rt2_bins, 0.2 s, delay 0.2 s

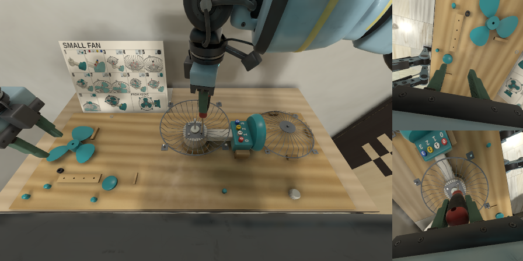R 476 -21 255, 0 0 -100, -98 19 0, 33. L 370 352 226, -1 0 -100, 100 -1 -1, 46. Base. Head 0 55. Camera 201 0 516, 58 0 -82, 0 -100 0

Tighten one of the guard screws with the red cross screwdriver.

0 127 129 128 128 129 40 255 128 128 128 128 128 128 149 128 128 128 128 128
